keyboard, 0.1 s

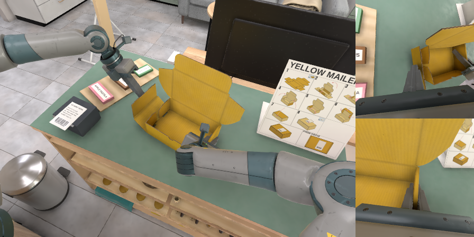R 165 669 416, 44 62 65, 83 0 -56, 9. L -120 589 563, 45 89 -5, 75 -42 -51, 0. Base. Camera 1490, 3 79 61, 100 -4 0

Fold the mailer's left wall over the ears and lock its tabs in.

R> x1 L> d2 r1 s1
